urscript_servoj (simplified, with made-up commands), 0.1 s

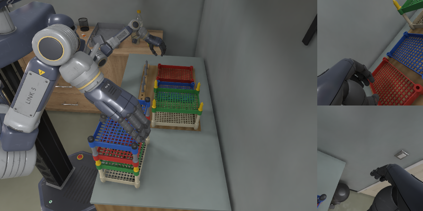R joints 29 102 -37 71 56 -113 27, 561 -208 525, 0 0 -100, 100 0 0, 96, tips 15 -12 123, 21 106 124, 4 106 125, -13 107 122, -28 104 102. L joints 87 48 -27 65 61 -75 -62, 389 680 177, 26 16 -95, -97 1 -26, 26, tips 15 -26 124, 21 -67 125, 4 -67 125, -12 -68 122, -28 -70 109. Torso joints 644. Base. Camera 733 -520 945, -19 68 -71, 95 30 4
right: servoj([0.5019, 1.7733, -0.6440, 1.2430, 0.9836, -1.9746, 0.4754])
right: rq_move(0)
right: set_thumb([0.015, -0.012, 0.123])
right: set_index([0.021, 0.106, 0.124])
right: set_middle([0.004, 0.106, 0.125])
right: set_ring([-0.013, 0.107, 0.122])
right: set_little([-0.028, 0.104, 0.102])
left: servoj([1.5114, 0.8444, -0.4647, 1.1381, 1.0729, -1.3047, -1.0802])
left: rq_move(187)
left: set_thumb([0.015, -0.026, 0.124])
left: set_index([0.021, -0.067, 0.125])
left: set_middle([0.004, -0.067, 0.125])
left: set_ring([-0.012, -0.068, 0.122])
left: set_little([-0.028, -0.070, 0.109])
set_torso([0.644])
set_base([0.000, 0.000, 0.0000])

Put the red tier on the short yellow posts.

right: servoj([0.5019, 1.7739, -0.6439, 1.2420, 0.9837, -1.9746, 0.4746])
left: servoj([1.5023, 0.8066, -0.4650, 1.0212, 1.0927, -1.2186, -1.2107])
left: rq_move(184)
left: set_index([0.021, -0.066, 0.125])
left: set_middle([0.004, -0.068, 0.125])
set_base([0.000, 0.000, -0.0001])
